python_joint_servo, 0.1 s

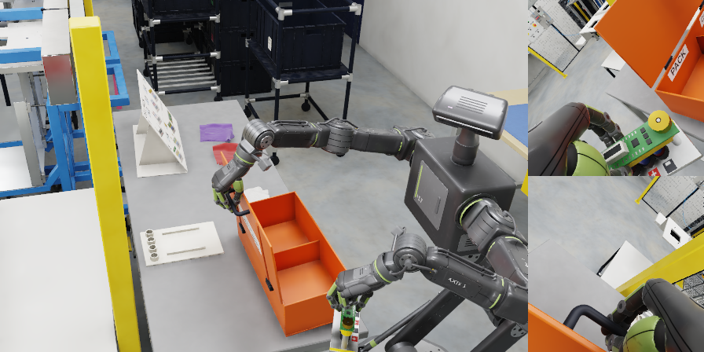R joints 106 -6 -77 19 74 -81 20, 678 -39 300, -13 -1 -99, 99 9 -13, 0, tips 13 40 123, 24 47 124, 6 48 122, -10 43 56, -22 41 51. L joints 116 75 -96 106 97 -70 8, 470 339 260, 0 0 -100, -91 40 0, 26, tips 15 -29 124, 24 -70 125, 7 -70 125, -10 -43 56, -22 -42 51. Torso joints 417. Base. Camera 922 1227 1257, -21 -81 -55, -97 23 3
right.servo_j([1.849, -0.101, -1.340, 0.335, 1.299, -1.411, 0.351])
right.gripper.move(0.000)
right.move_thumb(0.013, 0.040, 0.123)
right.move_index(0.024, 0.047, 0.124)
right.move_middle(0.006, 0.048, 0.122)
right.move_ring(-0.010, 0.043, 0.056)
right.move_little(-0.022, 0.041, 0.051)
left.servo_j([2.029, 1.318, -1.674, 1.842, 1.692, -1.227, 0.135])
left.gripper.move(0.026)
left.move_thumb(0.015, -0.029, 0.124)
left.move_index(0.024, -0.070, 0.125)
left.move_middle(0.007, -0.070, 0.125)
left.move_ring(-0.010, -0.043, 0.056)
left.move_little(-0.022, -0.042, 0.051)
torso.move(0.417)
base.move(0.000, 0.000, 0.000)

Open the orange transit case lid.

right.servo_j([1.864, -0.193, -1.304, 0.141, 1.283, -1.381, 0.247])
right.move_thumb(0.012, 0.059, 0.116)
right.move_index(0.022, 0.042, 0.122)
right.move_middle(0.005, 0.044, 0.120)
right.move_ring(-0.010, 0.044, 0.055)
right.move_little(-0.021, 0.041, 0.051)
left.servo_j([2.033, 1.316, -1.671, 1.838, 1.695, -1.232, 0.134])
left.gripper.move(0.011)
left.move_thumb(0.019, -0.064, 0.108)
left.move_index(0.022, -0.051, 0.120)
left.move_middle(0.006, -0.053, 0.118)
left.move_ring(-0.011, -0.043, 0.056)
